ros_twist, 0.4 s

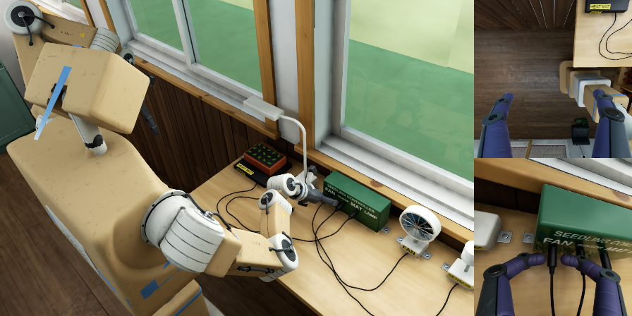R 570 -188 36, 68 -20 -70, -4 -97 25, 21, tips 0 -19 130, 0 19 131. L 278 343 295, 0 0 -100, 0 -100 0, 126, tips 0 75 146, 0 -74 147. Base. Camera -181 -715 1058, 46 59 -66, 71 -69 -13

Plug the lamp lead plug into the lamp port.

right_twist: {linear: {x: -0.076, y: 0.049, z: 0.060}, angular: {x: 0.10, y: 0.00, z: -0.03}}
right_gripper: {position: 0.025}
right_thumb: {thumb_x: 0.000, thumb_y: -0.004, thumb_z: 0.000}
right_index: {index_x: 0.000, index_y: 0.005, index_z: 0.000}
left_twist: {linear: {x: 0.000, y: 0.000, z: 0.000}, angular: {x: 0.00, y: 0.00, z: 0.00}}
left_gripper: {position: 0.126}
left_thumb: {thumb_x: 0.000, thumb_y: 0.000, thumb_z: 0.000}
left_index: {index_x: 0.000, index_y: 0.000, index_z: 0.000}
cmd_vel: {linear: {x: 0.000, y: 0.000}, angular: {z: 0.000}}
